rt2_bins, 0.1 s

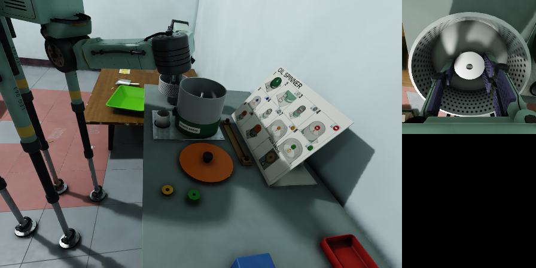R 513 272 70, 0 1 -100, 46 -89 -1, 48. Base. Camera 679 -647 505, 1 80 -59, 98 12 17

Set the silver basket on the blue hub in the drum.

0 128 128 134 128 128 128 174 128 128 128
